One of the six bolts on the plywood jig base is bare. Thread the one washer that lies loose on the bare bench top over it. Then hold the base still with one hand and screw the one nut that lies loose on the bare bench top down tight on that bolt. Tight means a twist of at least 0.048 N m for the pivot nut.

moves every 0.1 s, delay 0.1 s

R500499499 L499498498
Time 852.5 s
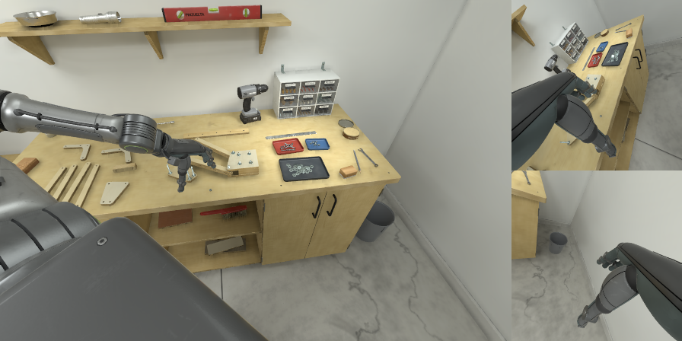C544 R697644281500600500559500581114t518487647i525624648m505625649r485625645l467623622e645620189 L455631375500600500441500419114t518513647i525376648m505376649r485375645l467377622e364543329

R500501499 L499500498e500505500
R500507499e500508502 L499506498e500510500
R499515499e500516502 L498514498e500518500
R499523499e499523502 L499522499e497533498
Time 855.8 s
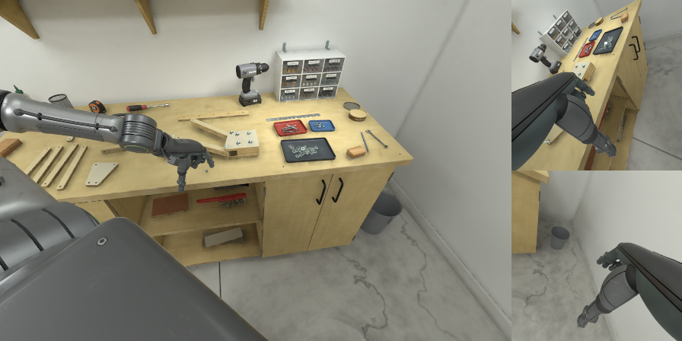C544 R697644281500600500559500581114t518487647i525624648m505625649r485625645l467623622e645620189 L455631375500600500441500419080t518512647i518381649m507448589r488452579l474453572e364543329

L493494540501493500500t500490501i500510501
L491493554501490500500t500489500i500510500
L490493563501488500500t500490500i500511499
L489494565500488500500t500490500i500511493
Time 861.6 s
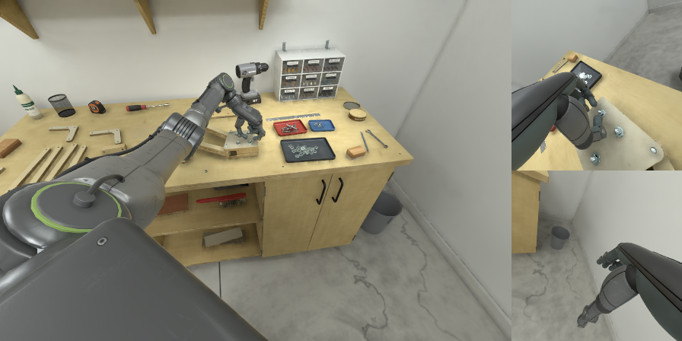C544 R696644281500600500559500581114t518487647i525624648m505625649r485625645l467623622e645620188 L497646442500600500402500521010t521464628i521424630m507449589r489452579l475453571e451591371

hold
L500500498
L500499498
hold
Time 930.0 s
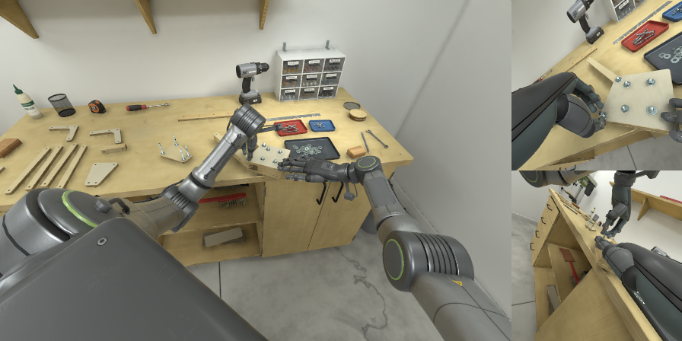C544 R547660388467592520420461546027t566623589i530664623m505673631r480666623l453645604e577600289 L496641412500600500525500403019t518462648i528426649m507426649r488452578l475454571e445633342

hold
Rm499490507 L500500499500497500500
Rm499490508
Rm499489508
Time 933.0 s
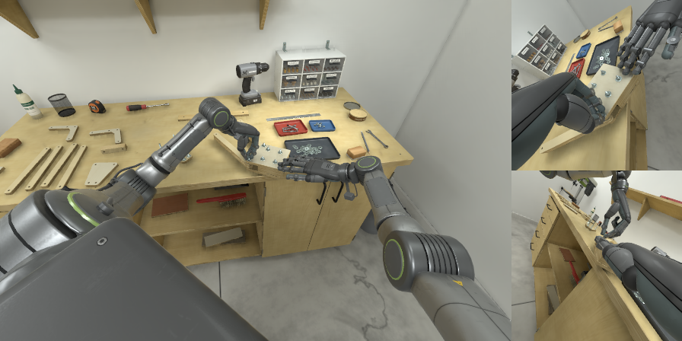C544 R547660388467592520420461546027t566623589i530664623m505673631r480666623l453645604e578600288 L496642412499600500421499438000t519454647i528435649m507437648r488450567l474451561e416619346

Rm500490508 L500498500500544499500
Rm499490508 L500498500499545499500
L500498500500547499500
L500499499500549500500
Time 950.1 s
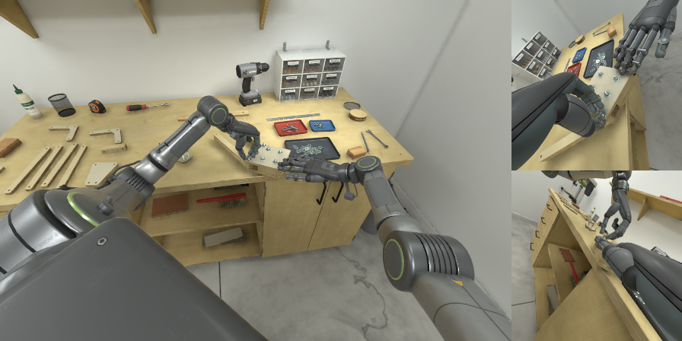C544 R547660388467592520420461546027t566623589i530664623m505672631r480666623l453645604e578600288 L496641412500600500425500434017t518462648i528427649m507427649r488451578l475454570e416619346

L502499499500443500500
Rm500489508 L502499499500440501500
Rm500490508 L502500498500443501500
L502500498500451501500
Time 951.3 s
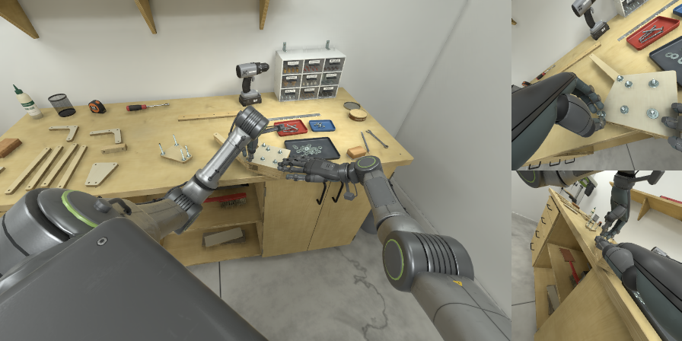C544 R547660388467592520420461546027t566623589i530664623m505672631r480666623l453645604e577600288 L496642412500600500531500405017t518462648i528427649m507427649r488452578l475454571e448634341

Lt500498500i500502500m500503500
Rm501489508 Lt500496500i500504500m500505500
Rm501490508 L500499500i500505500m500505500
Lt500497500i500505500m500505500
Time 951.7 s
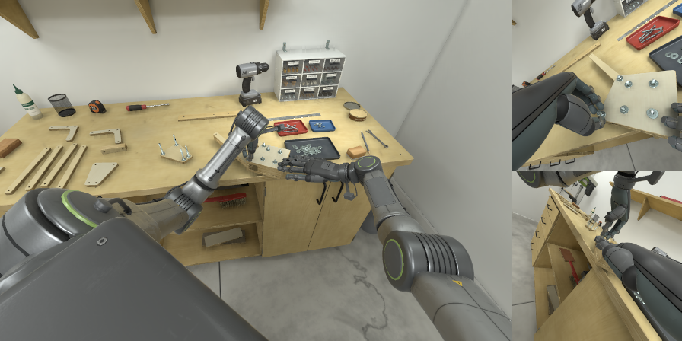C544 R547660388467592520420461546027t566623589i530664623m505672631r480666623l453645604e577600288 L496642412500600500530500405011t518459648i528430649m507430649r488452578l475454571e448634341

Rm501491507 Lt500497500i500505500m500505500
Rm501490508 Lt500497500i500505500m500505500
Rm500490508 Lt500501500i500505500m500500499
Lt500497499i499502499m500502498
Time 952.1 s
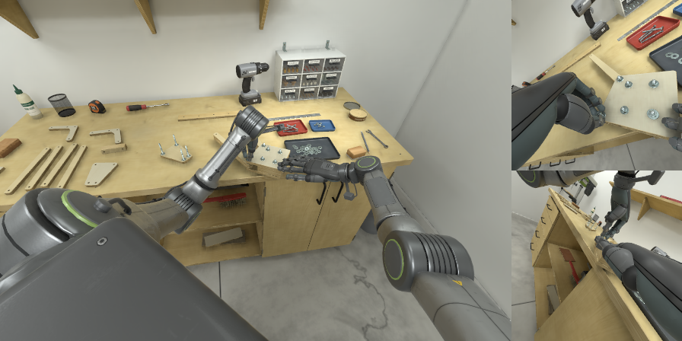C544 R547660388467592520420462546027t566623589i530664623m505672631r480666623l453645604e577600288 L496642412500600500530500405005t518457648i529435650m507435650r488452578l475454571e448634341

Rm499489508 Lt501491497i499503498m500504497r500500497l500499497
Lt501490497m500505498l501500497
Lr500500496l501499497
Rm499490508 L500498498500501500500i499504499r500500497l501499497
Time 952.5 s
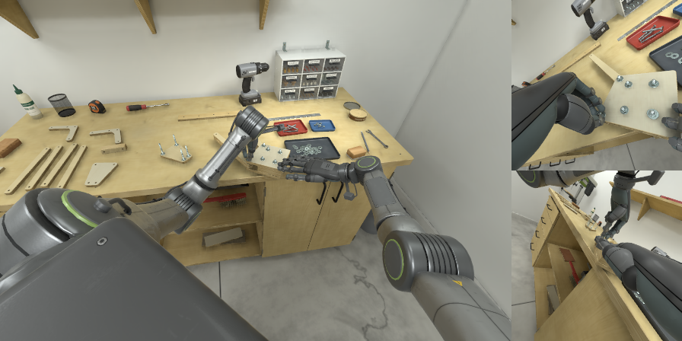C544 R547660388467592520420461546027t566623589i530664623m505672631r480666623l453645604e577600288 L496642412500600500530500405003t518456647i529435649m507435649r488452576l475453568e448634341

L500498499500505500500r500500497
Rm499491507 L500498499500514500500t500493498r500499497l500500497
L500498499500525500500r500499497l500500497
Rm500491508 L499499499500538500500
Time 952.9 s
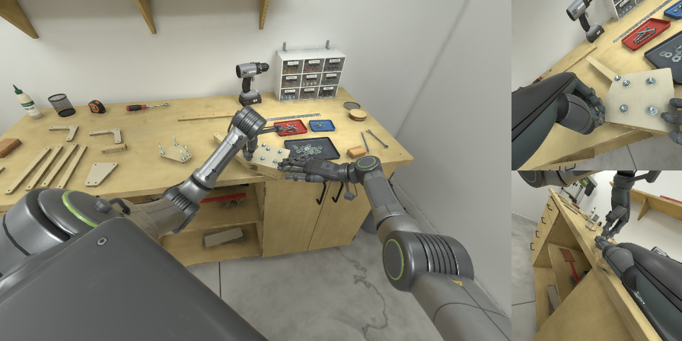C544 R547660388467592520420461546027t566623589i530664623m505672631r480666623l453645604e577600288 L496642412500600500521500402003t518456647i528435649m507435649r488451572l475452565e446634341

L499499499500547500500t500491498r500499497l500499497
Rm500490508 L499499499500552499500t500490497i499505498r500499497
Rm501490508 L499498499500553499500t500489497i498505498m500503499r500499497
Rm501491507 L499498499500552498500t500489496i498505498m500503499r500499498l500499499
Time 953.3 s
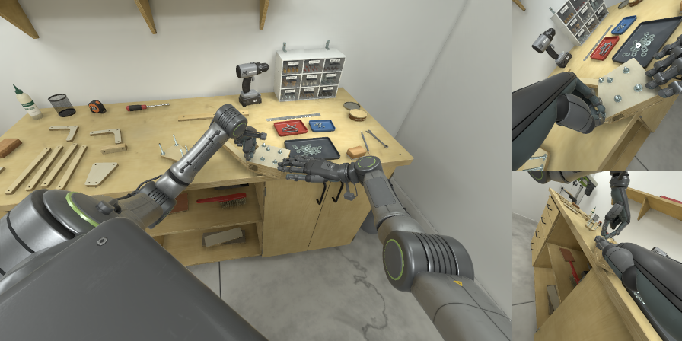C544 R547660388467592520420461546027t566623589i530664623m505672631r480666623l453645604e578600289 L496642412498600500466499406001t519455647i528436649m507437648r488450568l474451561e429629343

L499498499500550498500t500489496i498506498m500505498r500498498
Rm501492506 L499498500499548498500
L500498500499546499500
L500498500500546499500
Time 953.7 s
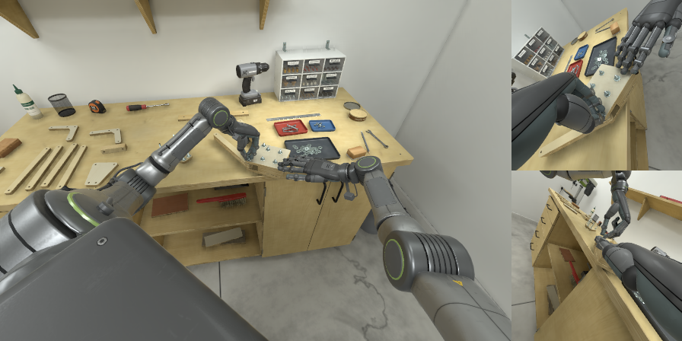C544 R547660388467592520420461546027t566623589i530664623m505673631r480666623l453645604e578600288 L496642412499600500419499441000t519454647i528435649m507438648r488449566l474450561e416620346

Rm500491507 L500498500500545499500
Rm499490508 L500498500500546499500
Rm499489509 L500498500500547499500
Rm498489509 L500499499500548499500
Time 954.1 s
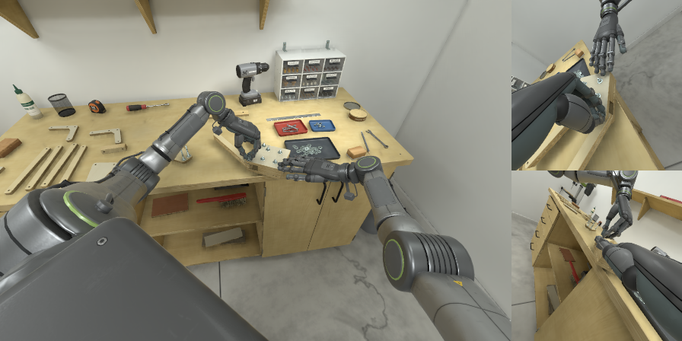C544 R547660388467592520420462546027t566623589i530664623m505673631r480666623l453645604e578600288 L496642413499600500400499492000t519454647i528435649m507438648r488448566l474450561e419614351

Rm498489508 L501499499499550500500
Rm498490508 L501498499499551501500t499490497i499508497
Rm499490507 L501498499499545501500
Rm500490508 L501498499500536500500
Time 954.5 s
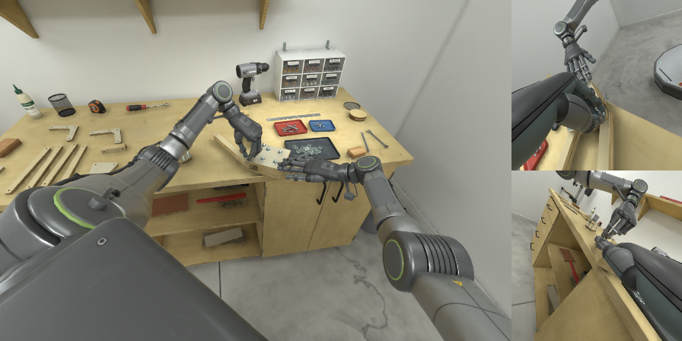C544 R547660388467592520420461546027t566623589i530664623m504672631r480666623l453645604e578600288 L496642413500600500413500549000t519454647i528435649m507438648r488448566l474450561e432609359

L500498498500521500500
Rm500489508 L500498498500510501500
hold
hold
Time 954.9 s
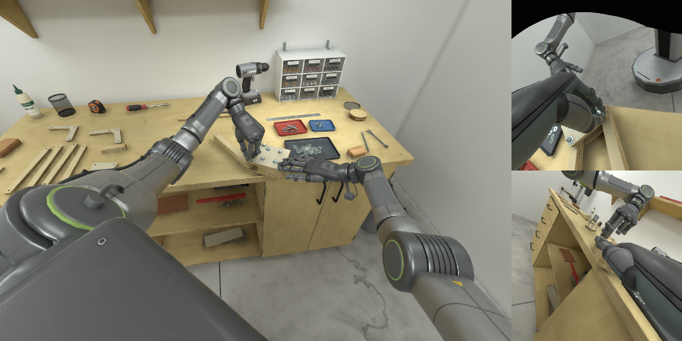C544 R547660388467592520420461546027t566623589i530664623m505672631r480666623l453645604e577600288 L496642413501600500428501569000t519454647i529436649m507438648r488448566l474450561e442606363

Rm499489508
Rm499490508 Li498506498
Lt499495498i499503499m500502499
L500498499500499500500t500501500i501500500m500499500
L500497499500497500500i500499500
L500497499500494500500m500499500
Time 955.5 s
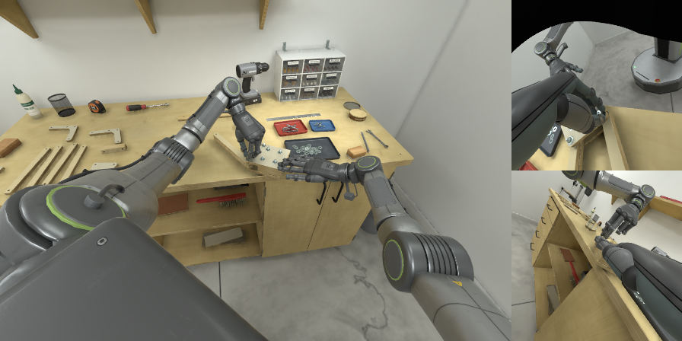C544 R547660388467592520420461546027t566623589i530664623m505672631r480666623l453645604e577600288 L496642413500600500428500569002t519456648i529435649m507437648r488448566l474450561e443606363

L500497498500487500500t500501500i499499500m500499500
Rm499489509 L500497498500478500500i500499500m500499500
L499498498501467500500t500506500i500494500m500494500r500501501l500500501
L499499498501457500500t499506500i500491500m500490500r500502505l501502504
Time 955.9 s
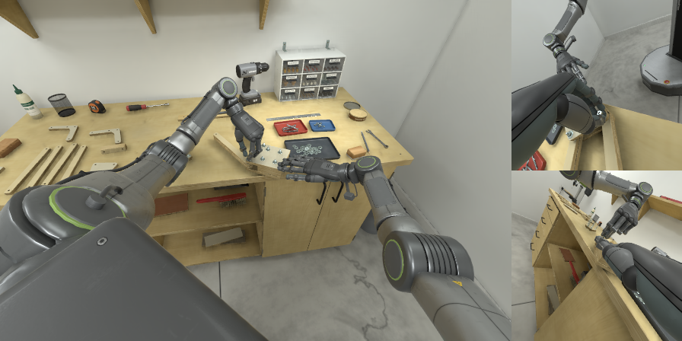C544 R547660388467592520420461546027t566623589i530664623m505672631r480666623l453645604e577600288 L496641413499600500416500555005t519457648i529433650m507435649r488448566l474450561e438607362

Rm499490508 L499499497501452499500i499492499r500502504l500501503
L500498497500451499500t499501500i500498499m500496500r500502507l501502506
Rm499491507 L501498497500452498500i500501500r500500505
Rm500491507 L501498498501453499500m500501500r500500504l500500504
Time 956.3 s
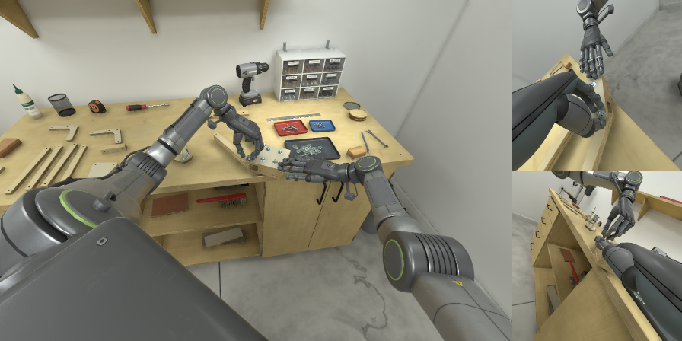C544 R547660388467592520420461546027t566623589i530664623m504672631r480666623l453645604e578600288 L496641413499600500400499502019t518462648i528425649m507426649r489451573l474453566e424612355

L501499498501454499500r500500502l500500502
Rm501492506 L501499498501455499500i500501500r500500502l500500502
L502499498501455499500r500500502
L501499498501455499500l501500501
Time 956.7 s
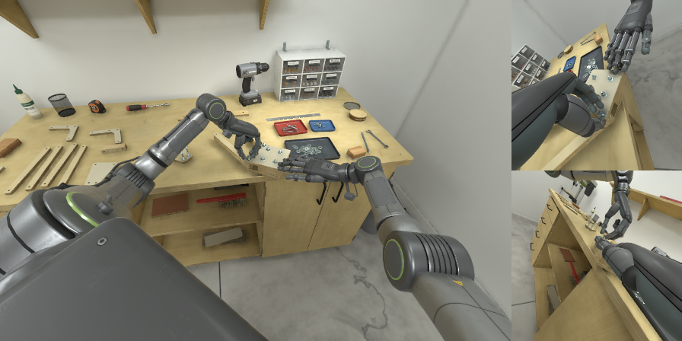C544 R547660388467592520420461546027t566623589i530664623m505673631r480666623l453645604e578600288 L496641412499600499414499449017t518462648i529427649m507427649r489451577l474453569e415616348

Rm501490508 L501498498501452500500r500501501l501500501
Rm501489509 L501499498500447500500r500501501l501501501
L502499498500443500500
L502500499501440500500
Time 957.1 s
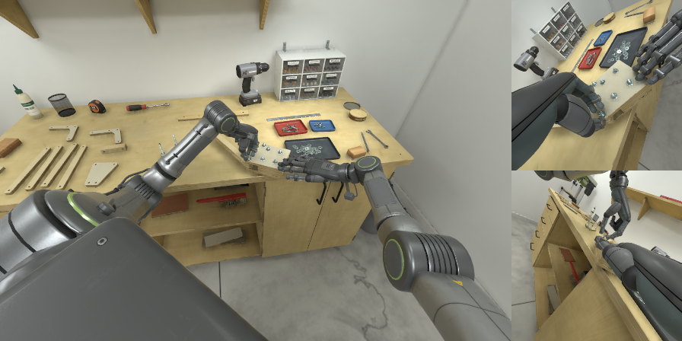C544 R547660388467592520420462546027t566623589i530664623m505672631r480666623l453645604e578600288 L496641412501600499457500410017t518462648i529427649m507427648r489452578l475454571e421624344

Rm500490508 L502500498501443501500
L502500498500452501500
Rm499490508 L502500497500465502500
L501501498499480502500
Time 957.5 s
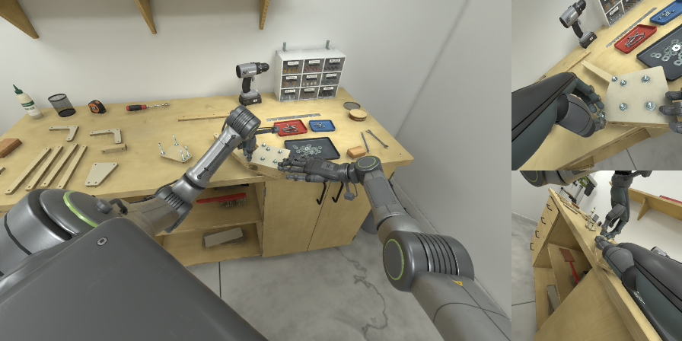C544 R547660388467592520420461546027t566623589i530664623m505673631r480666623l453645604e577600288 L496642412502600501524500403017t518462648i529427649m507427648r489452578l475454571e444634341

Rm499490507
hold
Rm499490507
Rm499489508
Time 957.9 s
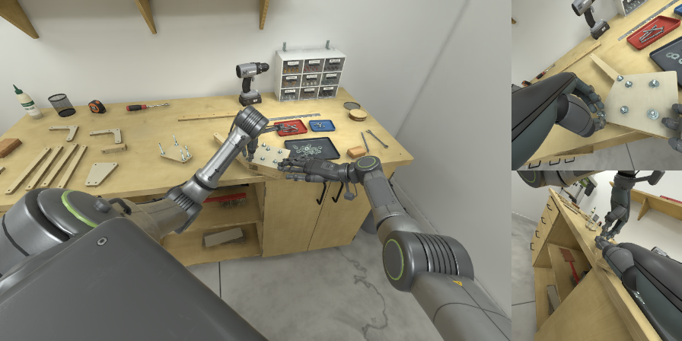C544 R547660388467592520420461546027t566623589i530664623m505672631r480666623l453645604e577600288 L496642412500600500531500405017t518462648i529427649m507427648r489452578l475454571e448634341

Rm499490508
Rm500491507
Lt500498500i500503500m500502500
Rm501492507 Lt500496500i500505500m500504500
Li500505500
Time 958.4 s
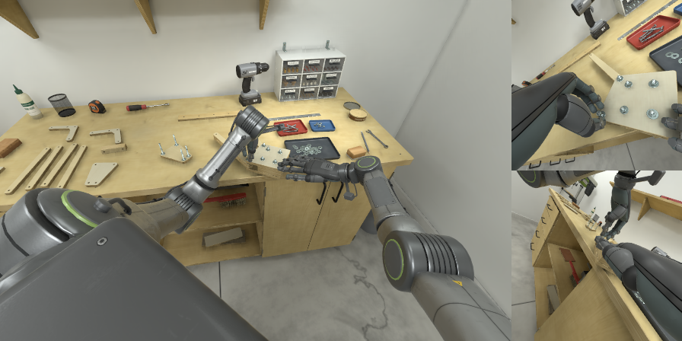C544 R547660388467592520420462546027t566623589i530664623m505672630r480666623l453645604e577600288 L496642412500600500531500405016t518461648i529428649m507427649r489452578l475454571e448634341

Rm501492507 Lt500496501i500505500m500504501
Rm501490508 Li500505500m500504501
Rm500489509 Lt500496500i500506500m500505500
Lt500494500i499501500m500506500
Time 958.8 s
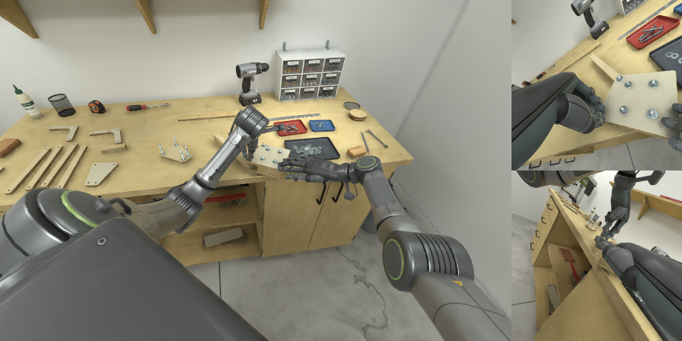C544 R547660388467592520420462546028t566623589i530664623m505673630r480666623l453645604e577600288 L496642412500600500531500405006t518457649i529434650m507432650r489452578l475454571e448634341

Lt500494498i499502499m500502499
Rm499490508 Lt500490496i498505498m500504497r500500497l500499498
Lt500489496l501500497
Rm499491507 Lt500490497r500500496l501500497
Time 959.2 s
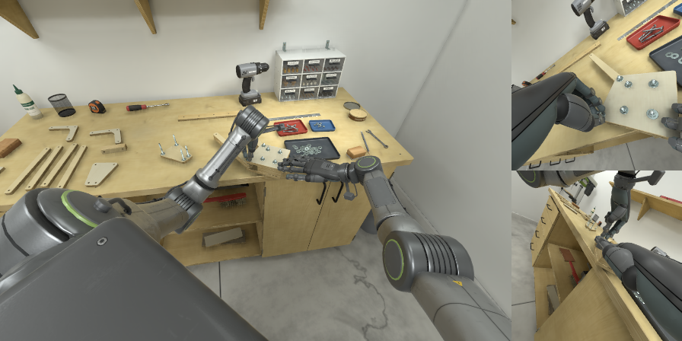C544 R547660388467592520420461546027t566623589i530664623m505672631r480666623l453645604e577600288 L496642412500600500531500405003t518455648i528435650m508433650r489452578l475454570e448634341

Rm498491507 L500498499501501500500i499505498m499505498r500500497l501499497
Rm498492506 L500498499501506500500t501490497r499500497l501500497
L499498499500515500500r499500497l500500497
Rm499491507 L499499499500527500500t501489496r500499497l500500497
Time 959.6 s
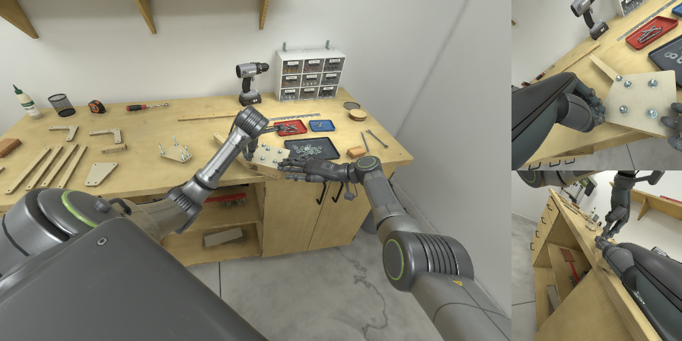C544 R547660388467592520420461546027t566623589i530664623m505673631r480666623l453645604e577600288 L496642412500600500529500404002t518455648i528437649m507434649r489452573l475453566e447634341

Rm500490507 L499499499500540500500t501487495i499504498m500505497r500499497
Rm501489508 L499499499500548500500i499505498r500499497l500499497
Rm501489509 L498498500500553499500t500488496r500499497
Rm502490508 L499498500500553499500i498506498l500499498
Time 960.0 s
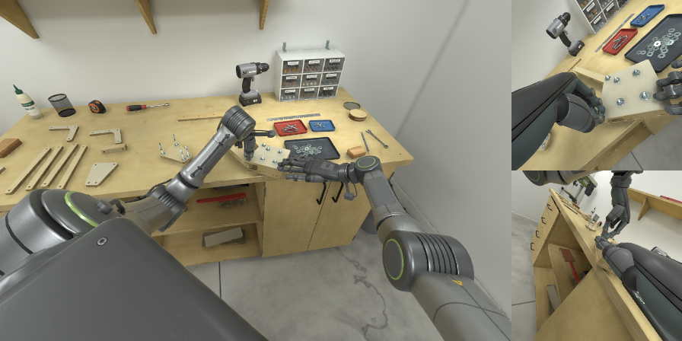C544 R547660388467592520420462546027t566623589i530664623m504672631r480666623l453645604e577600289 L496642412499600500481500402000t520453647i529436649m507436648r488451569l475452562e429629343

L499498499500552498500t499489496r499498498l500499499
Rm502489508 L499498499500550498500
L499498500500548498500
Rm501489508 L500498500500546499500
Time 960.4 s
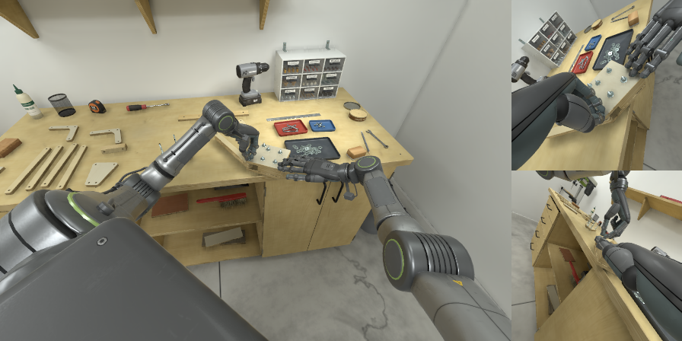C544 R547660388467592520420462546027t566623589i530664623m506672631r480666623l453645604e578600289 L496642412499600500432499426000t519453647i528436649m507436648r488450567l474451561e418622345

Rm500489508 L500498500500546499500
Rm499490508 L501498500500545499500t498489497m500504499r500499499l500499500
Rm498490508 L501498500499546499500
Rm498491508 L501498500499547499500
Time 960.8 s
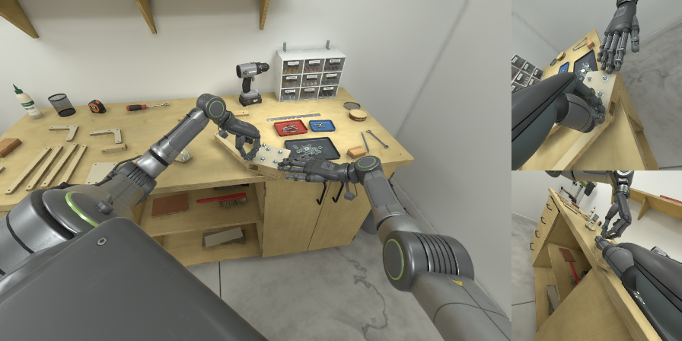C544 R547660388467592520420462546027t566623589i530664623m506672631r480666623l453645604e578600288 L496642412499600500404499473000t519453647i528436649m507435648r488449567l474451561e417615350

Rm498490508 L501498500499549499500
Rm499489508 L501498500500551499500
Rm499490508 L502498499500551500500
Rm500489508 L502498499500544500500
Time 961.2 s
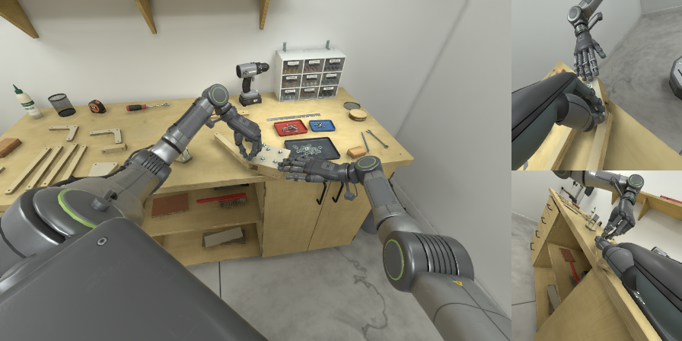C544 R547660388467592520420462546027t566623589i530664623m505672631r480666623l453645604e578600288 L495642413500600500405500530000t518453648i528436649m507435649r488449566l474450561e429611357

L502498498499534500500
L502498498499521500500
hold
L501498498500503501500
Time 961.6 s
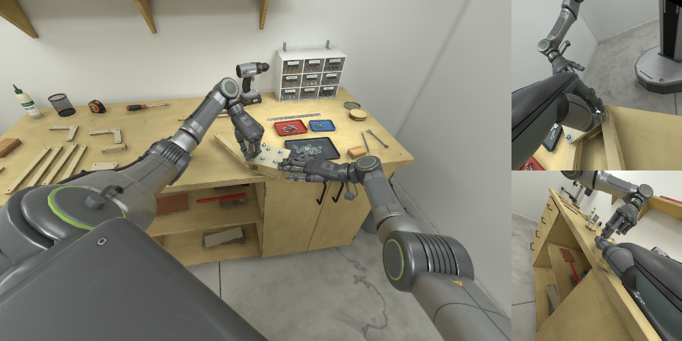C544 R547660388467592520420461546027t566623589i530664623m505672631r480666623l453645604e577600288 L496642413501600500426501568000t518453648i528436649m507436649r488449566l474450561e441606363

hold
hold
Lt499492498i499504499m500502499
L501498498500498500500t500498500i500501500m500501500
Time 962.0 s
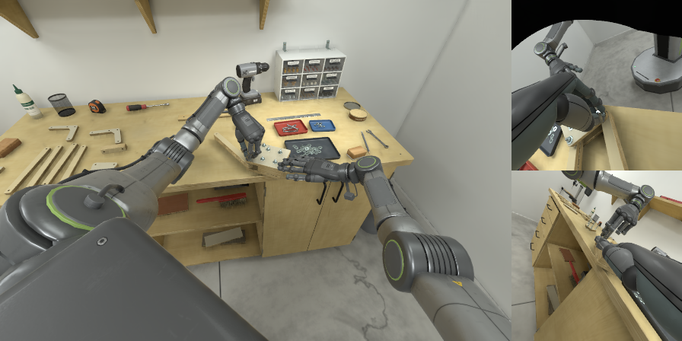C544 R547660388467592520420461546027t566623589i530664623m505672631r480666623l453645604e578600288 L496642413500600500428500570000t518453648i528436649m507436649r488449566l474450561e443606363

Rm499490508 L501497498500495500500t500501500i500499500m500499500
L501497498500491500500
L501497498500483500500t500500499i500499499m500499499
L500497498500475500500t500500499i500499500m500499500
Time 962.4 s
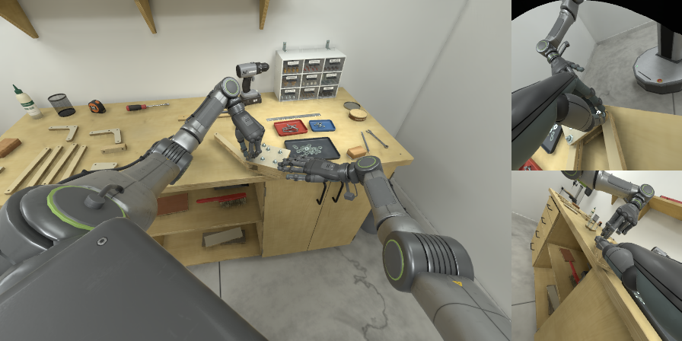C544 R547660388467592520420461546027t566623589i530664623m505673631r480666623l453645604e577600288 L496642413500600500423500564004t518456649i528435649m507434649r488449566l474450561e440607362

Rm499489509 L499498498500463500500t500502499i500496500m500496500
L499498498501455500500t500506500i500492500m500493501r500502504l501502503
L500499498501451499500t500506500i500491500l500501503
Rm499490508 L500499497501452499500t500503500i500495500r500502508l501502506
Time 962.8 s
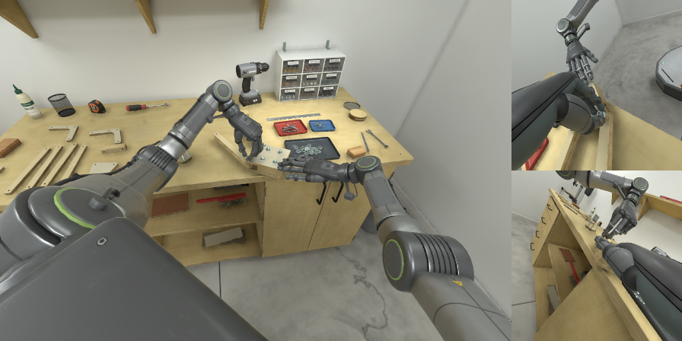C544 R547660388467592520420461546027t566623589i530664623m505672631r480666623l453645604e577600288 L496641413499600500405499532010t518459648i528431649m507431649r488449567l474451561e430610358

L501499497500453499500i500499500r500501506
Rm500491507 L501499498500454499500i500502500m501499500
L501499498501455499500r500500502l500500502
Rm501491507 L501499498501455499500r500500503l500500502
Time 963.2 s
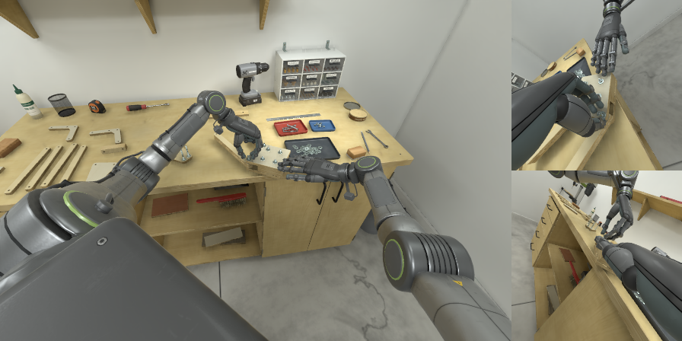C544 R547660388467592520420461546027t566623589i530664623m505672631r480666623l453645604e578600288 L496641412499600499403499476018t518462648i528426649m507427649r488452575l474453567e418614351

L501499498501455499500
L501498498501454499500l501500502
L501499498501450500500r500500501
L501499498500445500500
